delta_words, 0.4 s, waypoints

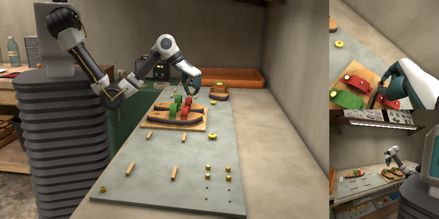R 108 305 1089, 0 100 0, 98 0 -19, 2, tips 16 35 124, 16 60 124, 7 44 66, -10 42 59, -22 41 53. Base. Camera 429, 0 33 94, 100 1 0

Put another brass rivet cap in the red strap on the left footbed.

R left 17 down 17 away 2 tipaway 0 close 2t500503498i500498500m500500501r500500500l501499500 B500500500
